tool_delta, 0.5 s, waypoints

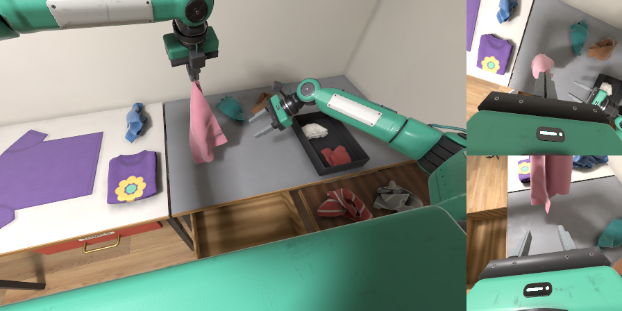R 78 522 499, -76 64 -10, -20 -8 98, 56. L -106 312 491, -14 94 32, 91 0 41, 2. Base. Head -12 54. Camera 1509, 0 81 59, 100 0 0

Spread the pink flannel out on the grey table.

R501520536507539505503 L500500500500500500501 B500500500
